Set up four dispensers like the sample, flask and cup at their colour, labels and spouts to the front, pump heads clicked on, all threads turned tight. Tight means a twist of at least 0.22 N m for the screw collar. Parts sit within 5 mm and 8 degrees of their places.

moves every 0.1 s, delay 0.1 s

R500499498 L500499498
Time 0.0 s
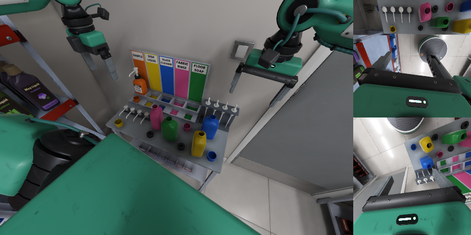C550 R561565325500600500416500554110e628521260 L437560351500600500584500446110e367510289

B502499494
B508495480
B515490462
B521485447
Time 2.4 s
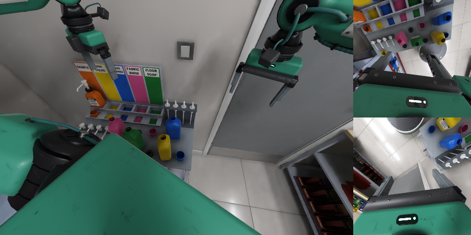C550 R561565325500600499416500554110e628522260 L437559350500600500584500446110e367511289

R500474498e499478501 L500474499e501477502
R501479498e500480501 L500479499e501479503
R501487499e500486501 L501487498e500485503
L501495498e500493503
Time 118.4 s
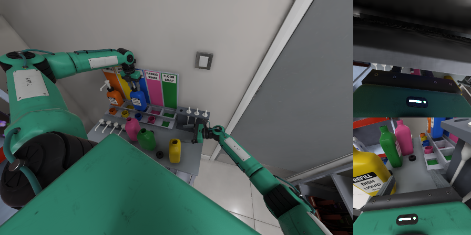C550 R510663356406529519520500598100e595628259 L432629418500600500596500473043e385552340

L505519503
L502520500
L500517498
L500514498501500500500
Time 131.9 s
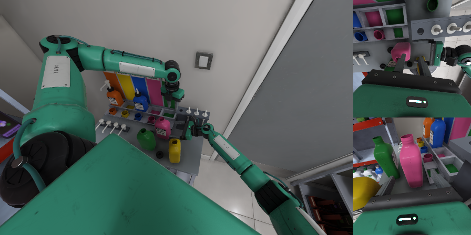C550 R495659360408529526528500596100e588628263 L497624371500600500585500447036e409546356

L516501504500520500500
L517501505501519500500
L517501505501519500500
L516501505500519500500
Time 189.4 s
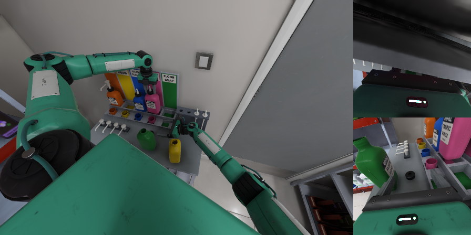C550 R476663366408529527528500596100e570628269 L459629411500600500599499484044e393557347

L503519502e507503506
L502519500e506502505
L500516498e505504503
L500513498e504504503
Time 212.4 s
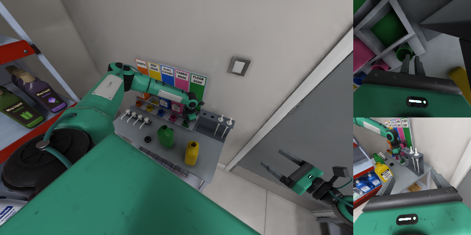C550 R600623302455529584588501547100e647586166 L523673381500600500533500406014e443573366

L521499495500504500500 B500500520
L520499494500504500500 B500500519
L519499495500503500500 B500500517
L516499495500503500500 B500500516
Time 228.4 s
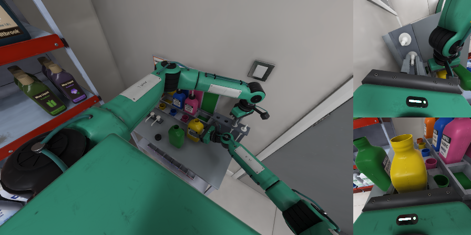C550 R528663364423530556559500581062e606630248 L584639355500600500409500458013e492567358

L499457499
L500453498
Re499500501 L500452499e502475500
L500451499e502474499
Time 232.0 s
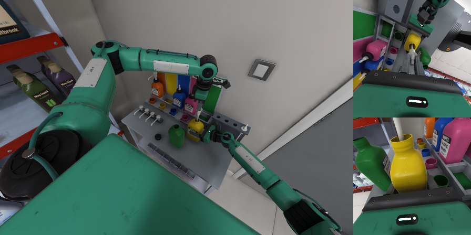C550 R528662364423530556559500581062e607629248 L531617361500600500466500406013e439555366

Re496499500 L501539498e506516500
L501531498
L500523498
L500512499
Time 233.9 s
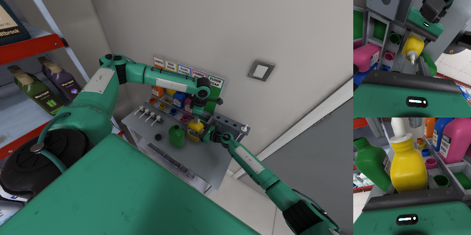C550 R528663364423530556559500581062e607629248 L530637361500600500466500406036e440564366

L496466498500497500500
L490475497500495501500
L476490498500492501500e478492497
L462503498500490500500
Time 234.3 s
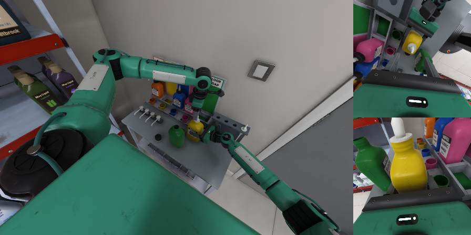C550 R528663364423530556559500581062e607629248 L528625361500600500471500404068e437560366

L451511498500488500500
L446515497500487500500
L444516497500487500500
L444516496500487500500
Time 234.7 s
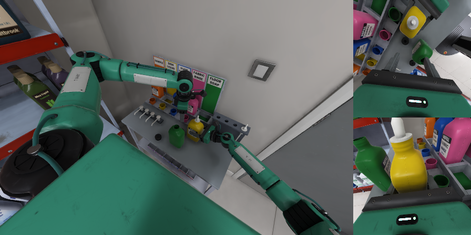C550 R528662364423530556559500581062e607629248 L507630360500600500488500401068e419560361

L445515496500487500500e450501474
L446517496500486501500
L450523497500485501500
L455532497500484500500
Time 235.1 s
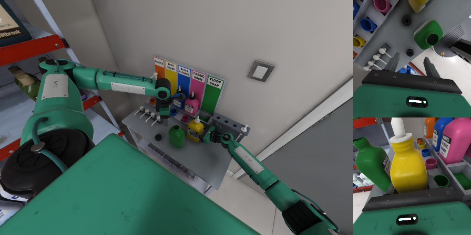C550 R528663364423530556559500581062e607630248 L484639359500600500508500400068e397562350

L468542498500484500500
L480550498500485500500
L492553499500486500500
L497551499500488500500e515515510
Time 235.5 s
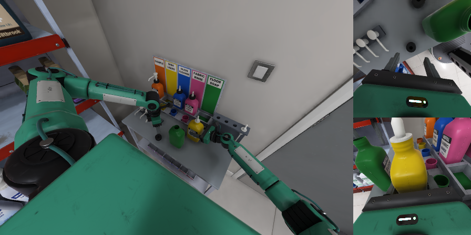C550 R529663364423530556559500581062e607630248 L472657359500600500530500405068e388566343

L500542498500491500500
L501530498500493500500
L500516498500496500500
hold
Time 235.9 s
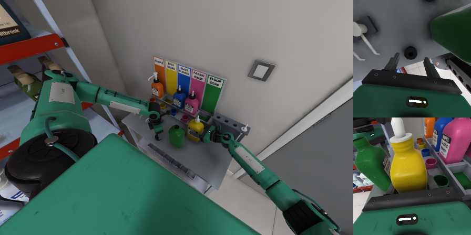C550 R529662364423530556559500581062e607629248 L472673359500600500542500409068e393570346

hold
hold
hold
L498512500
L495524500501500500500
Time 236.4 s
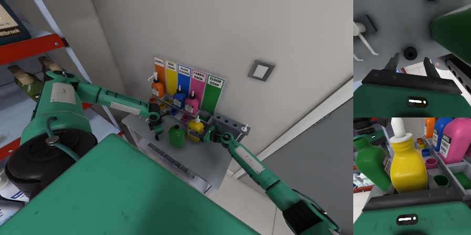C550 R528663364423530556559500581062e607630248 L472673359500600500542500409068e393571346

L496525500
L499517499
L500509499
hold
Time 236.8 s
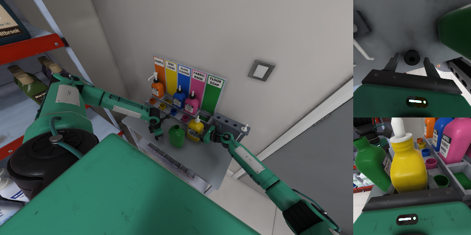C550 R529663364423530556559500581062e607630248 L471683359500600500542500409068e396575347

hold
L500499498500500500472
hold
hold
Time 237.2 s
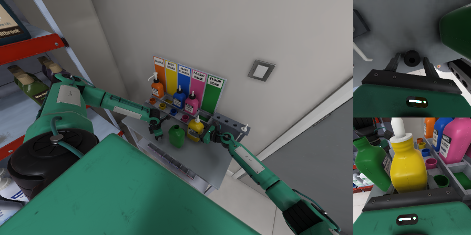C550 R528663364423530556559500581062e607630248 L470684359500600500542500409053e396575347

hold
L500498499
L500497499
L500493499500499500500
L501481499500498500500
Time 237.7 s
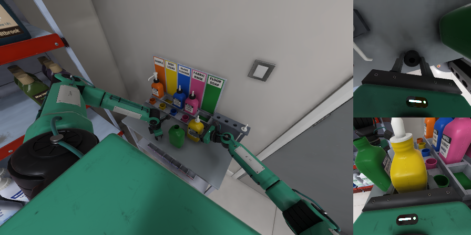C550 R528663364423530556559500581062e607630248 L470683359500600500542500409043e396575347

L502468501500496500500
L508459508500491500500e497485500
L515458514500486501500
L519465518500486501500
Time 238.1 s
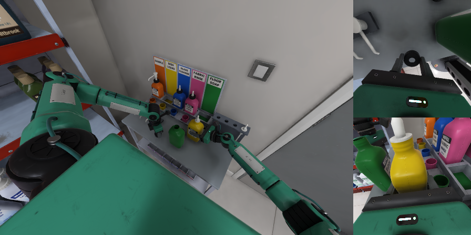C550 R529663364423530556559500581062e607630248 L472672361500600500548500413043e393571346

L519474518500488500500
L520479516500488500500
L523478513500486500500
L530474508500484500500
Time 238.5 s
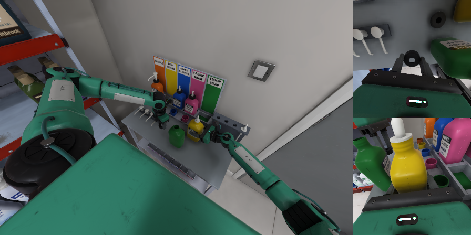C550 R528663364423530556559500581062e607630248 L479660368500600500564500423043e397568349

L537468504501483500500
L541465499501484500500
L542464495500486500500e531492517
L541464491500487500500e532491516
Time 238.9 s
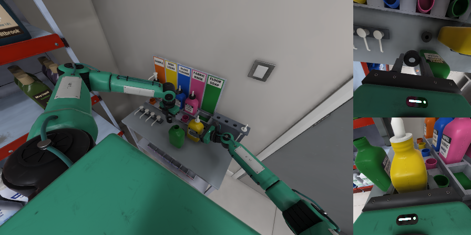C550 R528663364423530556559500581062e607630248 L494649371500600501580501440043e406568355

L541464489500487500500e533491515
L541464487500486500500e535492514
L541464487500485500500e536490513
L541466487500485500500e540488512
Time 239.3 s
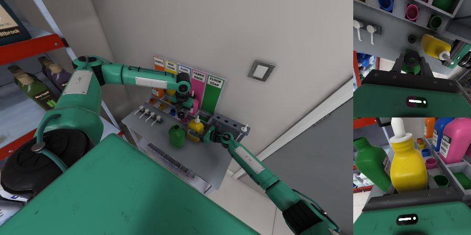C550 R528663364423530556559500581062e607630248 L511634367500600500590501457043e420563361

L539469487500485500500
L534479488500486500500
L527491490500486499500
L516504494500488499500
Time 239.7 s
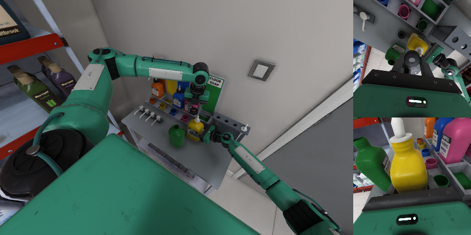C550 R528662364423530556559500581062e607629248 L526621363499600500597501478043e435559365

L507511497500491500500
L501510499500495500500
L500505498
hold
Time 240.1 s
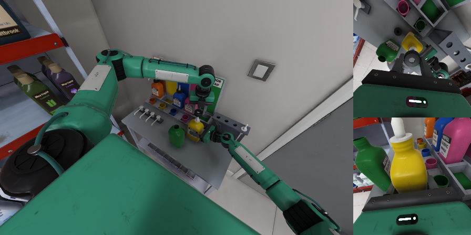C550 R528662364423530556559500581062e607629248 L531624361499600500600501491043e439561366

hold
hold
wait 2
L501509499
L501519499
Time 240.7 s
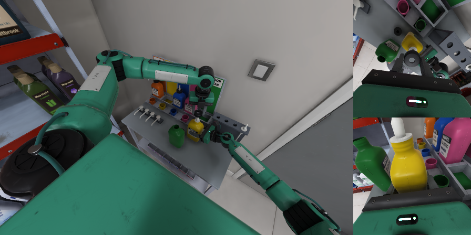C550 R528662364423530556559500581062e607629248 L531625361500600500600500491043e439561366

L501522499
L501519499
L500515498
L500513498
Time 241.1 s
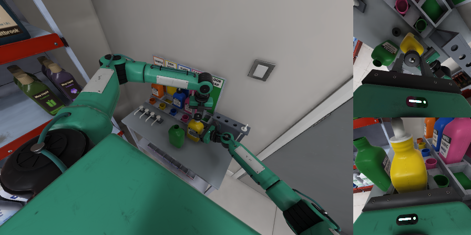C550 R528662364423530556559500581062e607629248 L531633361500600500600500491043e440565366

L500511499
L500509499501503500500e504502500
L500505499501521500500e503499500
L500501498500542500500e503498500
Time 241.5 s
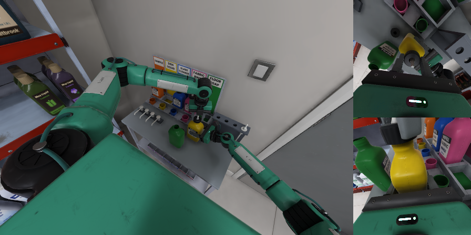C550 R528662364423530556559500581062e607629248 L531638361500600500600500491043e440567366

L500500498500553500500
L500499498500555500500e503495501
L501499498500555500500
L501499498500556501500
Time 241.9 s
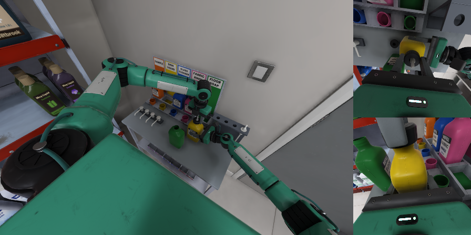C550 R528664364423530556559500581062e606630248 L531640361500600500578500437043e441567366

L501499499500556500500
L500499499500556500500e502497500
L500499498501555500500
L500499498501555500500
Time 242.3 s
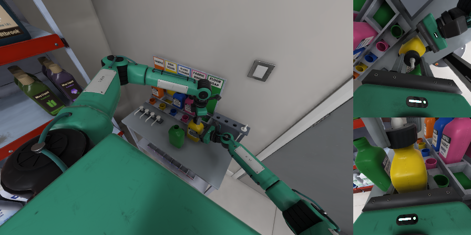C550 R528663364423530556559500581062e606630248 L531640361500600500499500400043e441566366

L500500498501556500500e502495501
L500499499500556500500
L500499499500555500500
L500499499501555500500
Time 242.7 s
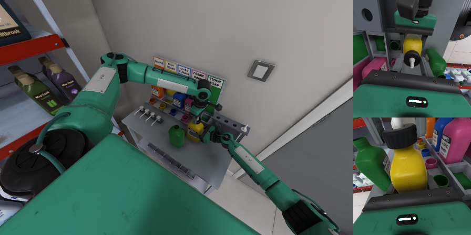C550 R528663364423530557559500581062e607630248 L531640361500600500435500424043e441563366

L500499498501556500500e503497500
Re498501500 L500499498501556500500
L500499499500556500500e501495501
Re501503502 L500500499500555500500
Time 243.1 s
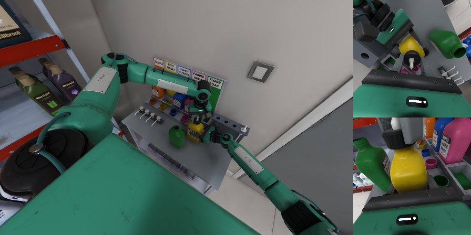C550 R528664364423530557559499581062e606630248 L531641361500600500400500503043e441563366

L501499499500555499500
L500499499500556499500
L500499498500556499500
L500499499500552500510
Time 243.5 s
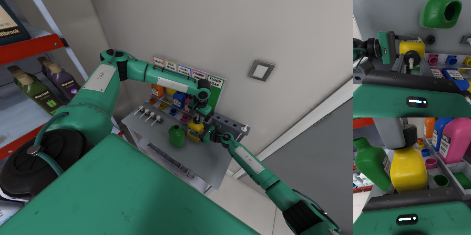C550 R528663364423530556559500581062e607630248 L531640361500600499425500566043e442560366

L500499499500534500500
L500499499500510500500
L500499498500480500500e502500500
L500499498500457500500
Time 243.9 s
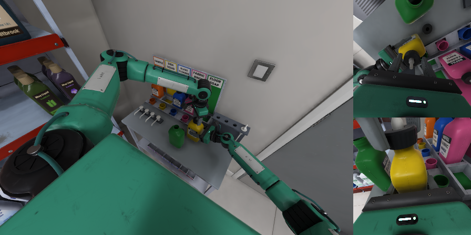C550 R528663364423530556559500581062e607630248 L531640361500600499475501597053e442561366

L501500498500447500500e502502500
Re501503501 L500500499500445500500
L501499499501444500500e502503500
L501499499500444500500
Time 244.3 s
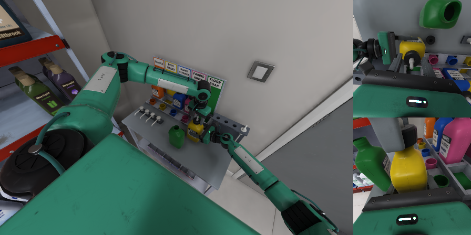C550 R528663364423530556559500581062e606630248 L531641361500600499419501559053e442562366

L501498499500445500500e503502500
L499501498500445500500
L500499498501445500500e502503500
L500499499500445500500
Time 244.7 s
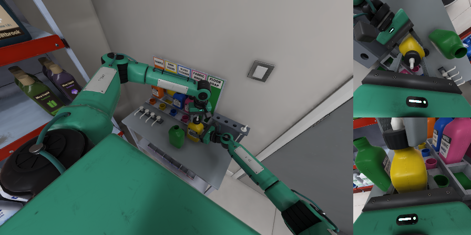C550 R528663364423529556559500581062e606630248 L531641361500600500401500484053e441564366

L501499499500444500500e502503500
L500500499500444500500
L500500499500445500500e502503500
L500500499500445500500
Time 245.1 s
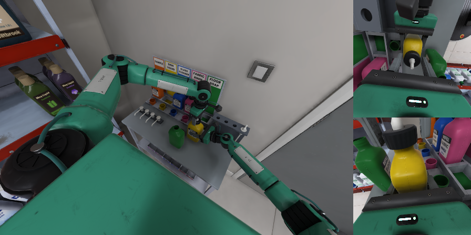C550 R528664364423530556559500581062e606630248 L531641361500600500443500418053e441565366

L501499499500445500500
L500499498500445500500e502505500
L500499499500445500500
L500499499500444500500e501503500
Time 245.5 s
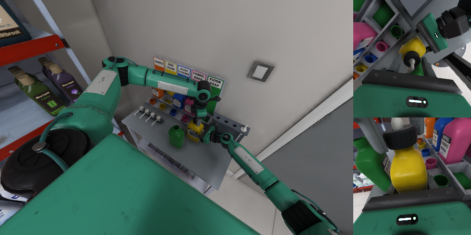C550 R528663364423530556559500581062e606630248 L531641361500600500518500402053e441566366

L500499499500445500500
L500499498500445500500
L500500498500445500500e501503500
L500500499500445500500
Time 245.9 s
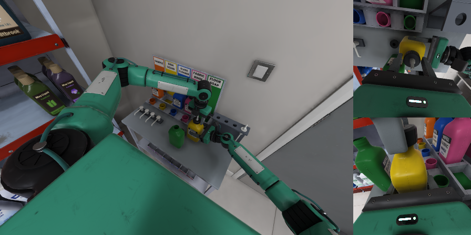C550 R528663364423530556559500581062e606630248 L531641361500600500583500444053e441568366

L500499499500445500500
L500499498500445500500
L500499498500444500500e501504500
L500500498500445500500
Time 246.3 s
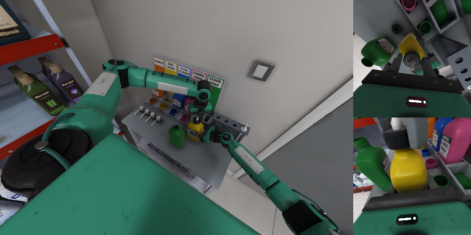C550 R528663364423530556559500581062e607630248 L531641361499600500599501511053e440570366

L500500499500444500500
L500499499500448500500e500505499
L500499499501467500500
L500499499501487500500
